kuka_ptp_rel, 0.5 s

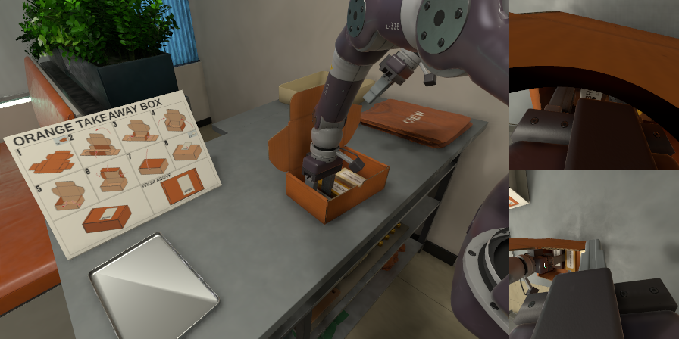R joints 24 46 9 90 63 40 -83, 566 -276 203, 43 44 -79, 20 -90 -39, 0. L joints -26 67 14 69 -7 32 32, 489 -8 19, 0 7 -100, 0 -100 -7, 49. Torso joints 784. Base. Camera 90 427 498, 71 -43 -56, -55 -83 -7

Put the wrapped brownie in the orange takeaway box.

R: PTP_REL {A1 -0.02, A2 0.12, A3 -0.06, A4 -0.13, A5 -0.10, A6 0.03, A7 0.15}
L: PTP_REL {A1 0.02, A2 0.79, A3 -0.24, A4 -0.76, A5 0.04, A6 0.43, A7 -0.08}
L: GRIP(64.4)
